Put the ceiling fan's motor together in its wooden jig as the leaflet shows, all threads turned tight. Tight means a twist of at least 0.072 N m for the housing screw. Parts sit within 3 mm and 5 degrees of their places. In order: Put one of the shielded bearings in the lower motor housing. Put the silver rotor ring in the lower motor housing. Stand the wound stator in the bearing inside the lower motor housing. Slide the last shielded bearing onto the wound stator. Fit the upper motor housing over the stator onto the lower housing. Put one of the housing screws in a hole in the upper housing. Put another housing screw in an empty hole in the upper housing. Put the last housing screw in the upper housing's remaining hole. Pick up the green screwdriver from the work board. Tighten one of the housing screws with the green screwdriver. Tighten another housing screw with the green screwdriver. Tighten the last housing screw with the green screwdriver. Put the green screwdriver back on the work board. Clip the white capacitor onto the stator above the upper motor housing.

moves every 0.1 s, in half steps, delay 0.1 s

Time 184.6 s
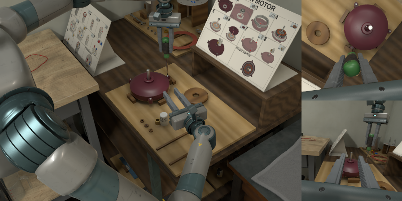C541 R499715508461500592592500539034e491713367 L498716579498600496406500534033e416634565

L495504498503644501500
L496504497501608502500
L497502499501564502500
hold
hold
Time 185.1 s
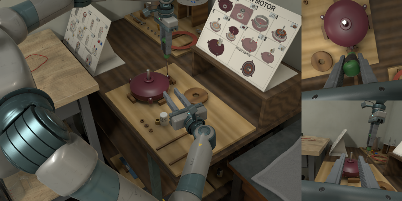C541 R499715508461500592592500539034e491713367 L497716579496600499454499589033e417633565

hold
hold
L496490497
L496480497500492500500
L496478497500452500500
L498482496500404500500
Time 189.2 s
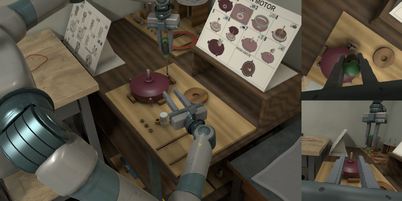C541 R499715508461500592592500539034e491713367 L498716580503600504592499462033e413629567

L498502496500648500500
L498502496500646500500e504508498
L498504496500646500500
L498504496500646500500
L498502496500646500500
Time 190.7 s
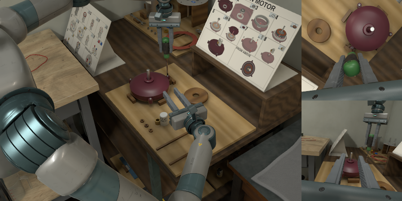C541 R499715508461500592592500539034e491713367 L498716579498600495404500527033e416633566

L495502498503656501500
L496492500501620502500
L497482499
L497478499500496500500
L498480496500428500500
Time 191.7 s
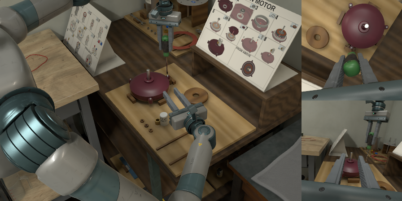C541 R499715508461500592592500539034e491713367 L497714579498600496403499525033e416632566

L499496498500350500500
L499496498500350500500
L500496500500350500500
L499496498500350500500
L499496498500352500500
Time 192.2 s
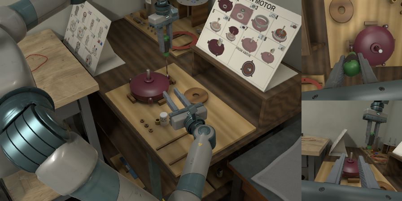C541 R499715508461500592592500539034e491713367 L498714579502600496429499430033e413631567

L499496498500356500500
L497498499500356500500
L498498501500356500500e505490497
L497498499500356500500
L497496499500356500500
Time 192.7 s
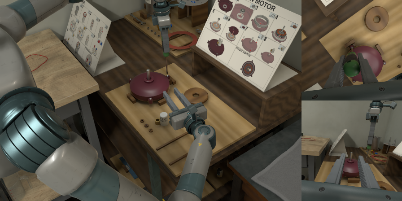C541 R499715508461500592592500539034e491713367 L498714580504600500521499402033e412630568

L497498499500356500500
L497500499500354500500
L496502497500352500500
L496502497501350502500
L496502497501348502500
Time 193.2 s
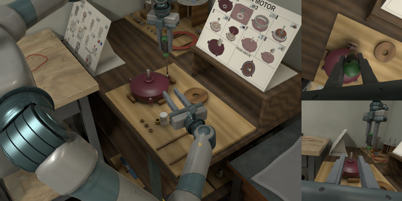C541 R499715508461500592592500539034e491713367 L498714580503600503590499456033e412628568

L496502497501348502500
L496506497502380499500e522500490
L496512497502424499500
L496510497
L498506496
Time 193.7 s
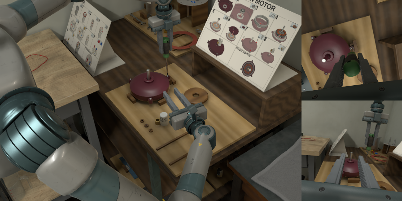C541 R499715508461500592592500539034e491713367 L497716580499600504589499545033e415628566

hold
hold
hold
L497504499500550500500
L499504498500598500500
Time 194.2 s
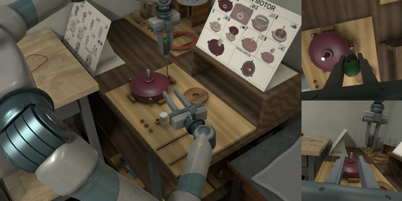C541 R499715508461500592592500539034e491713367 L497716580499600504588499548033e416628566

L499504498500634500500
L499504498500646500500
L499504498500650500500
L499504498500652500500
L499504498500650500500
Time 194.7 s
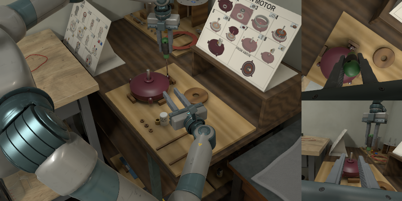C541 R499715508461500592592500539034e491713367 L498716580503600504592499462033e413629567

L498504496500648500500
L498504496500646500500
L498504496500646500500e509506496
L498504496500646500500
L498504496500646500500
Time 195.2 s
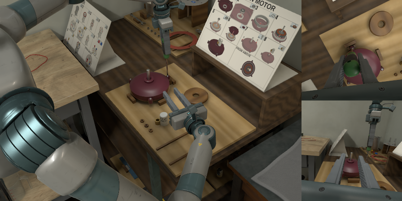C541 R499715508461500592592500539034e491713367 L498716580505600500527499404033e412631568

L497504495500646500500
L496504495500646500500
L496504495500646500500
L496504495500646500500
L496504495501648502500
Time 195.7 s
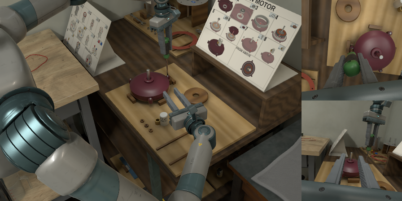C541 R499715508461500592592500539034e491713367 L498716579503600496427499432033e413632567

L496504497501650502500
L495504498500652500500
L495504498500654500500
L493504499500656500500
L495504498502658499500
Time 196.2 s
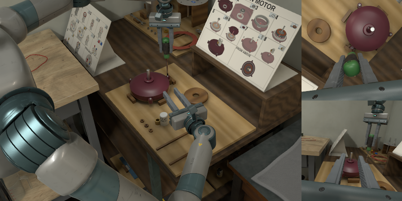C541 R499715508461500592592500539034e491713367 L498716579498600496404499527033e416633565

L496502500500656500500
L496492500500622500500
L497482499500572500500
L497478499500496500500e505486497
L498480496500426500500
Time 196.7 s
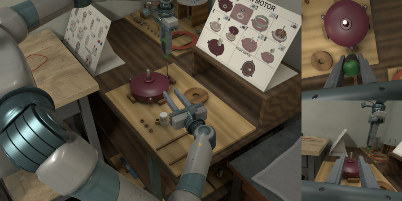C541 R499715508461500592592501539034e491713367 L497715579496600498454500589033e417633565

L498488496501378502500
L500494496500356500500
L501496497500350500500
L501496497500348500500
L499496498500350500500
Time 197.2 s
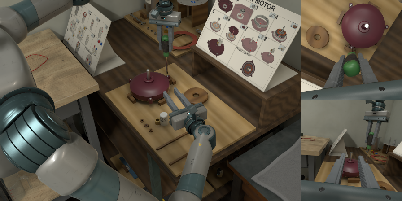C541 R499715508461500592592500539034e491713367 L497714579498600496406499535033e416632566

L499496498500350500500
L499496498500350500500e497494504
L499496498500350500500
L499498498500350500500
L499498498500354500500
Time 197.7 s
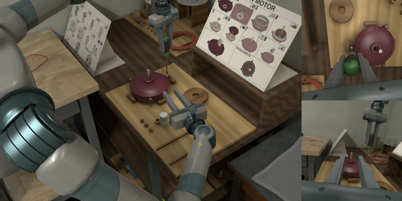C541 R499715508461500592592500539034e491713367 L498714579502600496429499430033e413631567

L499498498500356500500
L498498501500356500500
L498496501500356500500
L497496499500356500500e505492497
L497496499500356500500
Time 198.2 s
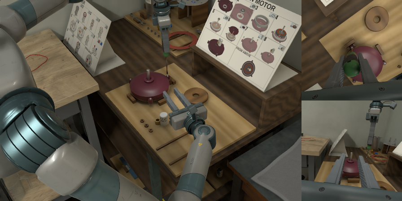C541 R499715508461500592592500539034e491713367 L498714580504600499511499401033e412629568

L497498499500356500500
L496500497500354500500
L496502497501352502500
L495502498501350502500
L496502497501348502500e524496486
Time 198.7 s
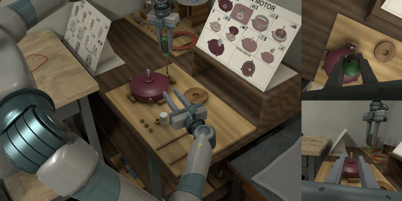C541 R499715508461500592592500539034e492713367 L498714580502600503594499465033e412628568

L496502497502348499500
L498506496502378499500
L496512497500424500500
L496512497
L496508497500488500500
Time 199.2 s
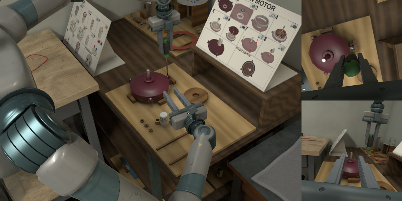C541 R499715508461500592592500539034e491713367 L497716580499600504589499546033e415627566

hold
hold
hold
L499502498500548500500
L499504498500596500500
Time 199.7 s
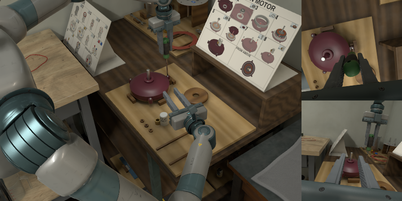C541 R499715508461500592592500539034e491713367 L497716580499600504588499548033e415628566

L499504498500634500500
L499504498500648500500
L499504498500650500500
L499504498500652500500e496508502
L498504496500650500500
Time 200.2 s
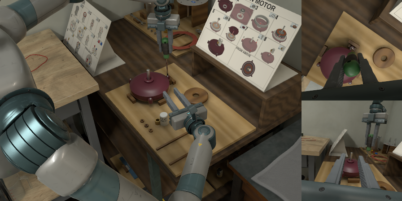C541 R499715508461500592592500539034e491713367 L498716580503600504592499462033e413629567

L498504496500648500500
L498504496500646500500
L498504496500646500500
L498504496500646500500
L497504495500646500500
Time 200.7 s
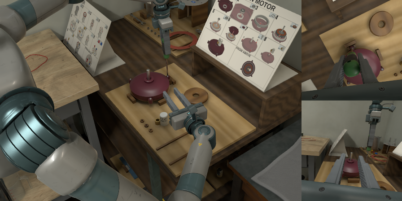C541 R499715508461500592592500539034e491713367 L498716580505600500517499402033e412630568

L496502495500646500500
L496504495500646500500
L496504495500646500500
L496504495501648502500
L496504495501650502500
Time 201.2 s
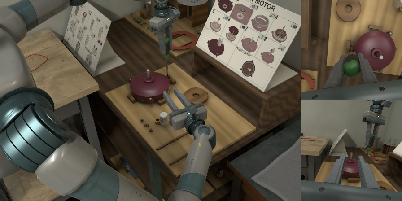C541 R499715508461500592592500539034e491713367 L498716579503600496427499431033e413632567

L495504498501650502500
L495504498500652500500
L493504499500654500500e519504489
L495504498500656500500
L495504498502658499500
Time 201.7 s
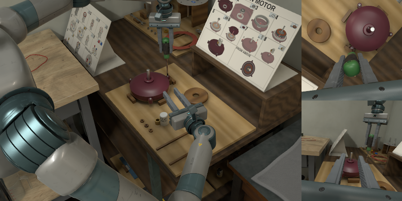C541 R499715508461500592592500539034e491713367 L498716579498600495404500527033e416633566

L496502500503656501500
L496492500502622499500
L496482500500572500500
L497478499500496500500
L499480498501426502500
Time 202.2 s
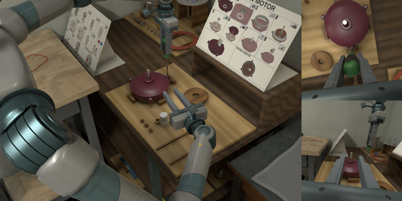C541 R499715508461500592592501539034e491713367 L497715579496600498454500589033e417633565

L500488496500378500500
L500494496500356500500e502496499
L501496497500350500500
L501496497500348500500
L499496498500348500500
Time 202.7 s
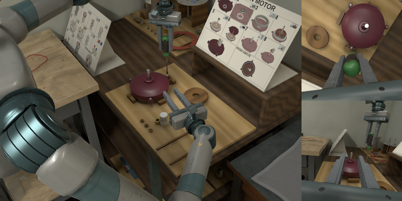C541 R499715508461500592592500539034e491713367 L498714579498600496403499525033e416631566

L499496498500350500500
L499496498500350500500
L499498498500350500500
L499498498500352500500
L500498500500354500500e498492501
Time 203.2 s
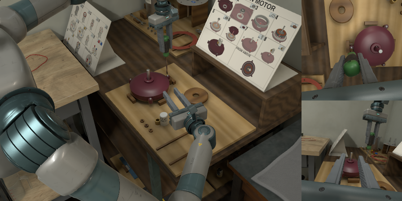C541 R499715508461500592592500539034e491713367 L498714579502600496422499437033e413631567

L499496498500356500500
L497496499500356500500
L497496499500356500500
L497496499500356500500
L497498499500356500500
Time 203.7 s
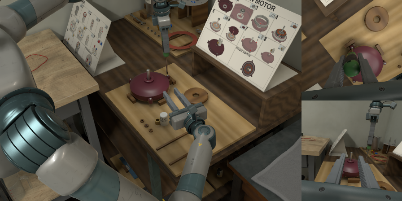C541 R499715508461500592592500539034e491713367 L498714580504600500521499402033e412629568

L497498499500354500500
L497500499500354500500e516494492
L496500497500352500500
L496502497501350502500
L496502497501348502500
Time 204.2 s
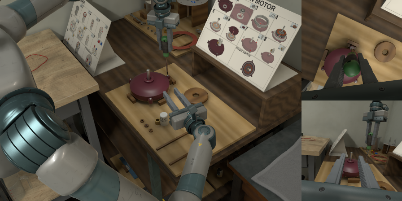C541 R499715508461500592592500539034e491713367 L497714580503600503594499466033e413627568

L496502497501348502500
L496506497502380499500
L496512497502424499500
L496512497
hold
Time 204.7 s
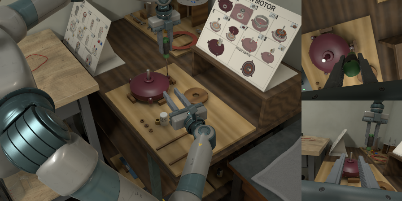C541 R499715508461500592592500539034e491713367 L497716580499600504590499543033e415628566

hold
hold
hold
L499502498500550500500
L499504498500598500500
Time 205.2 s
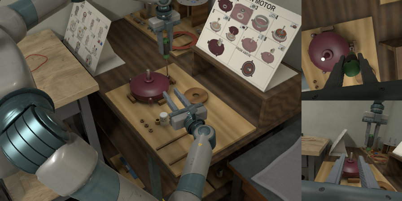C541 R499715508461500592592500539034e491713367 L497716580499600504588499548033e415628566

L499504498500634500500e495504503
L499504498500646500500
L499504498500650500500
L499504498500652500500
L498504496500650500500
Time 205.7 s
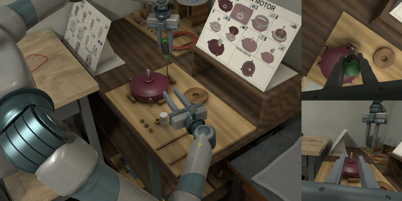C541 R499715508461500592592500539034e491713367 L498716580503600504592499462033e414628567

L498504496500648500500
L498504496500646500500
L498504496500646500500
L498504496500646500500
L497502495500646500500
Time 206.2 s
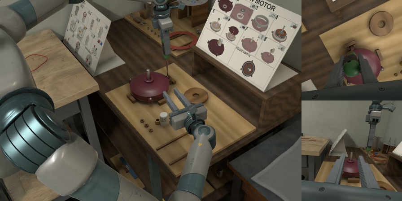C541 R499715508461500592592500539034e491713367 L498716580505600500517499401033e412630568

L496502495500646500500
L496504495501646502500
L496504495501646502500e523506487
L496504495501646502500
L495502498501648502500
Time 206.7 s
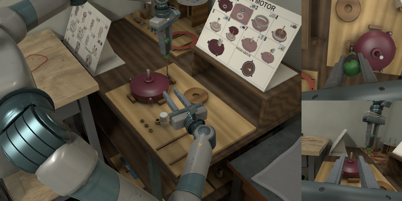C541 R499715508461500592592500539034e491713367 L498716579503600496427499432033e413632567

L495502498501650502500
L495504498500652500500
L493504499500654500500
L495504498502656499500
L496504500502658499500
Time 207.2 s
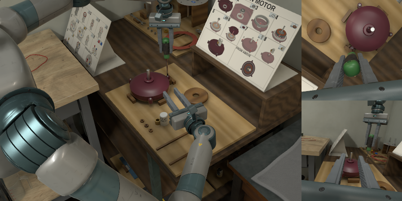C541 R499715508461500592592500539034e491713367 L498716579498600495404500527033e416633566

L496502500502656499500
L496492500501622502500
L497482499500572500500
L497478499500496500500
L499480498502426499500e504490498
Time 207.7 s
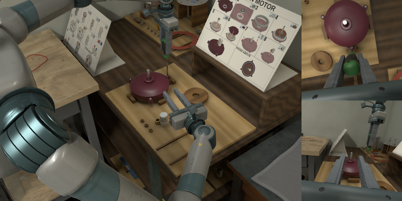C541 R499715508461500592592501539034e491713367 L497716579496600498454499589033e417633565

L498488496500378500500e504494498
L500494496500356500500e504494498
L501496497500350500500
L501496497500348500500
L499496498500348500500
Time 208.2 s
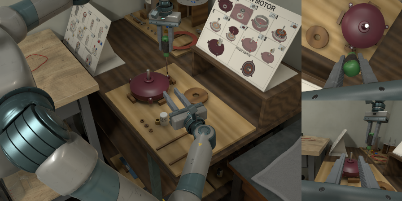C541 R499715508461500592592500539034e491713367 L497714579498600496406499535033e416631566

L499496498500350500500
L499496498500350500500
L499496498500350500500
L500496500500352500500
L500498500500354500500
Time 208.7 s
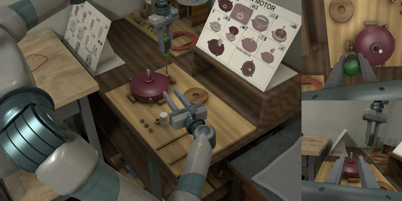C541 R499715508461500592592500539034e491713367 L498714579502600496429499429033e413630567

L499498498500356500500e500492500
L497498499500356500500
L497496499500356500500
L497496499500356500500
L497496499500356500500
